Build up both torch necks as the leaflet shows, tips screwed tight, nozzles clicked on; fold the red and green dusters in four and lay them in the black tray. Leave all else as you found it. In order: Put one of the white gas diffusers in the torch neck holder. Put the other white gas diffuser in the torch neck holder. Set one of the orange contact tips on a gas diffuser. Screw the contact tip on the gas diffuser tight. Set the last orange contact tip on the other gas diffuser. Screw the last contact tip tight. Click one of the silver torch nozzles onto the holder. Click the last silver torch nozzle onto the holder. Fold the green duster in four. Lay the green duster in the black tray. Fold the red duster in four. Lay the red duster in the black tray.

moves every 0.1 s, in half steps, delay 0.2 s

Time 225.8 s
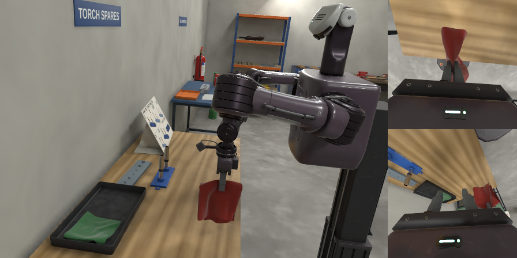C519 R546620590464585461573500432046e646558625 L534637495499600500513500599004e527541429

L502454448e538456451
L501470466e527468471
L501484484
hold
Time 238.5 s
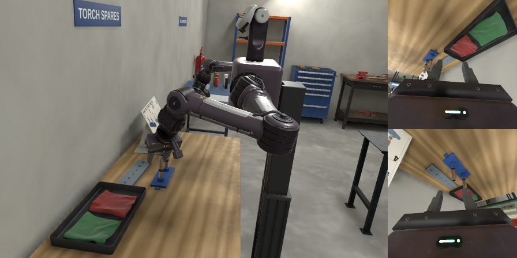C519 R500620665463585462572500431046e600558699 L476620508476585547410500455046e560568445

L502498500
hold
hold
hold
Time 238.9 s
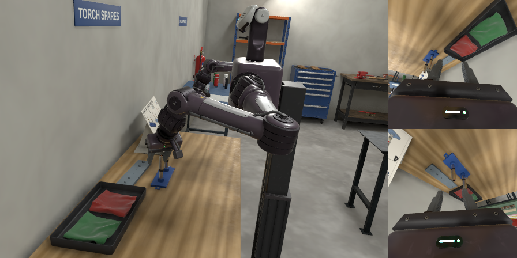C519 R500620665463585462572500431046e600558699 L476620508476585547410500456046e560568445

hold
hold
hold
hold
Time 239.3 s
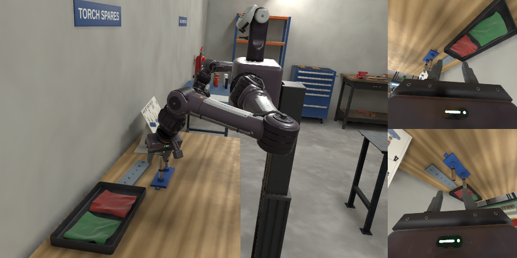C519 R500620665463585462572500431046e600558699 L476620508476585547410500456046e560568445

done
